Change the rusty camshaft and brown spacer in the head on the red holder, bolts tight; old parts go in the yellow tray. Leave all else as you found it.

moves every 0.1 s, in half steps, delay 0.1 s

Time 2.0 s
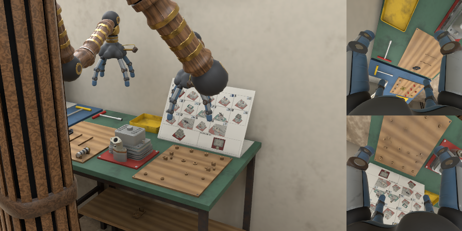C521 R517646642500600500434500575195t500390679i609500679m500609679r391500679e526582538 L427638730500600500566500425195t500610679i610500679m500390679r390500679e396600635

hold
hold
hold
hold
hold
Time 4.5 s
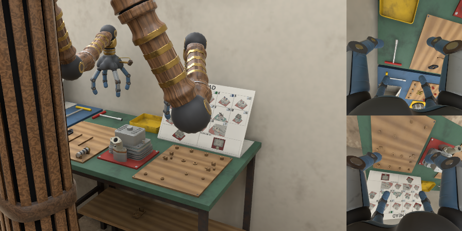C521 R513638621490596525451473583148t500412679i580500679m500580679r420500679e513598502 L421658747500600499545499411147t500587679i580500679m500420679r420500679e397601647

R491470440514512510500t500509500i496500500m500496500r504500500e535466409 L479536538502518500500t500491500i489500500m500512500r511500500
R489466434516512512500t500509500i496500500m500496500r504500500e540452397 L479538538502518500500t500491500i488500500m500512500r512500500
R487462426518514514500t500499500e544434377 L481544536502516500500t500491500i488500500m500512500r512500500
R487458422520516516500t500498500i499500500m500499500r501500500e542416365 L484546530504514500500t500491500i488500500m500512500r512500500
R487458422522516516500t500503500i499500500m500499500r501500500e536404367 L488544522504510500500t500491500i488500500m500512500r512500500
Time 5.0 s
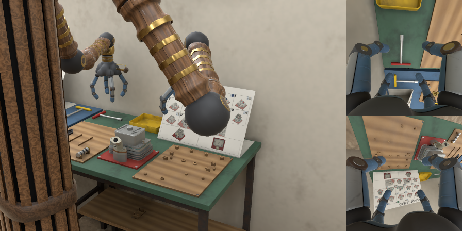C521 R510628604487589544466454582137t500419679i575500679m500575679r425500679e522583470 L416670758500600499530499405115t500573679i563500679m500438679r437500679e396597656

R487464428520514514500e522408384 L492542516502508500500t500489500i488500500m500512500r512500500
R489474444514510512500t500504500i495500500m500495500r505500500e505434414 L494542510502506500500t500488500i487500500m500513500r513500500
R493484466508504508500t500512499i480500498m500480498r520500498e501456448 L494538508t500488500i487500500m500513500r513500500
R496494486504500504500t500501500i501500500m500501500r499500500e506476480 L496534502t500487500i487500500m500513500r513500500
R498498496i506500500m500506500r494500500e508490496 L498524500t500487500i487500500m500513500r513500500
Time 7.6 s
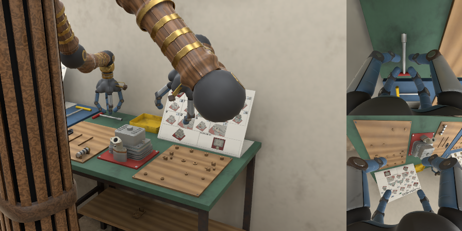C521 R507621592484582555477443579129t500425679i574500679m500574679r426500679e523567448 L415693761500600500527500404040t500530677i528500677m500470677r472500677e397593662

L498526498t500501501i501500501m500500501r499500501
L498522498t500499500i498500500m500503500r502500500
L500512498t500507504i511500505m500490505r489500505
L500502498
Li507500503r493500503
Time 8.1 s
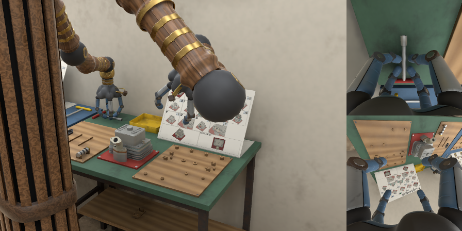C521 R507621592484582555477443579129t500425679i574500679m500574679r426500679e523567448 L415699761500600500527500404036t500529678i527500677m500473677r473500677e397592664

Lt500499501i500500501m500500501r500500501
Lt500496501i497500501m500504501r503500501
Li496500500r504500500
Lt500495500i495500500m500505500r505500500
Lt500494500i495500500m500506500r505500500
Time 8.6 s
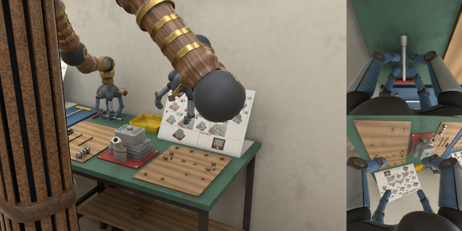C521 R507621591484582555477443579129t500425679i574500679m500574679r426500679e523567448 L415699760500600500527500404034t500527679i528500679m500473679r472500679e397592664

L498500498t500494500i495500500m500506500r505500500
Lt500494500i495500500m500506500r505500500
Lt500494500i495500500m500506500r505500500
Lt500494500i495500500m500506500r505500500
Lt500499500i495500500m500501500r505500500
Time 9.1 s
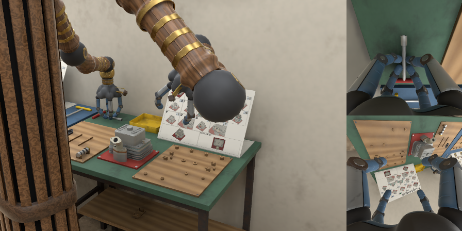C521 R507621591484582555477443579129t500425679i574500679m500574679r426500679e523567448 L415698761500600500527500404018t500518680i521500679m500480680r480500679e397592664

Lt500500499i499500500m500500499r506500500
Lt500496498i498500499m500504498r502500499
Lt500486493i484501490m500519490r515499491
Lt500477487i469501480m499532480r528499481
L500498498t500472481i462502471m498539471r535499472
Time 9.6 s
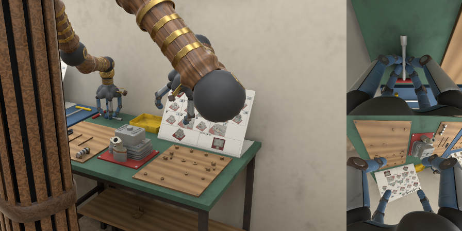C521 R507621591484582555477443579129t500425679i574500679m500574679r426500679e523567449 L415699760500600500527500404010t500515679i516498677m503485678r487502677e397592664

L498488498i468504477m496533476r528497479
L498476498500498500500t500476484i467503475m495533476r529497478
L498470500t500477484m495533475r529496477
L500474498t500478485i466503474
L500482498
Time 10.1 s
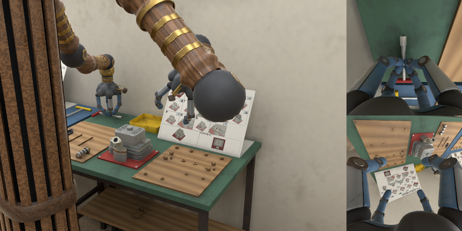C521 R507621592484582555477443579129t500425679i574500679m500574679r426500679e523567448 L415694761501600500528500404003t500511677i513497676m503488677r489502676e397594662

hold
L498496498
Li466503472m494533475r529495477
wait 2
Lt501479485i465504471
Le514496504
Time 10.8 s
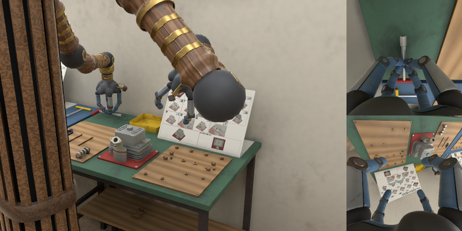C521 R507621592484582555477443579129t500425679i574500679m500574679r426500679e523567448 L415693760501600500528500404003t500511677i513497676m503487677r489502676e397594661

Lt501479486m493532476r529494478e524494502
Le524494502
Lt501479486i464504470e524496502
Le524496502
Le524494504
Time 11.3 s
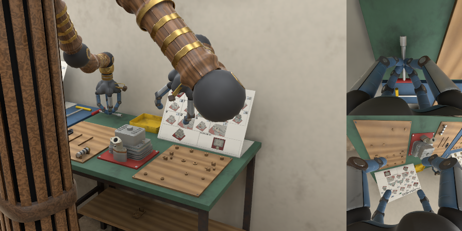C521 R507621592484582555477443579129t500425679i574500679m500574679r426500679e523567448 L415693760501600500528500404004t500511677i513497676m503487677r489502676e403593661

L498496500e524492504
Lt501479486i463504469m492532476r529493478e524492504
Le524492504
Lt501479486i463505468m491532476e524490504
Lt501480486e524490504
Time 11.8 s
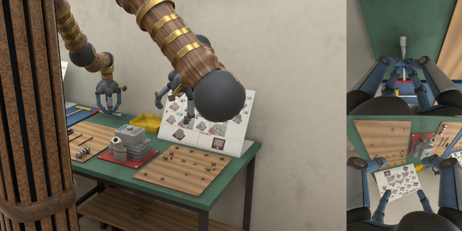C521 R507621592484582555477443579129t500425679i574500679m500574679r426500679e523567448 L415693761501600500528500404004t500511677i513497676m502487677r489502676e409592661

L500496498500500502500t501480486i463505467e526490506
L500494498t501480486r529492477e524490504
L498474494t501480487i462505467r529492478e512500492
L494450488t502480487m490532477
L492420480502502502500t502480487i462505466
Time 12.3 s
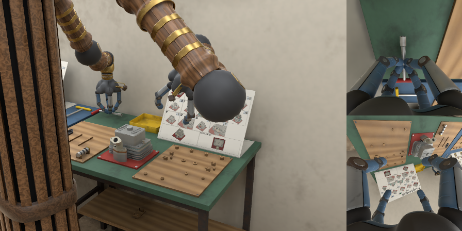C521 R507621592484582555477443579129t500425679i574500679m500574679r426500679e523567448 L415689760500600500528500404004t500511677i513497676m502487677r489502676e413592658

L490400470504504502500t502480487r529491478
L487404452510510502500t502480487
L485418436514516504500t502481487
R500498502 L485428428516518506500t502481487i461506465
R508494516 L485438426518520504500t502481487m489532477
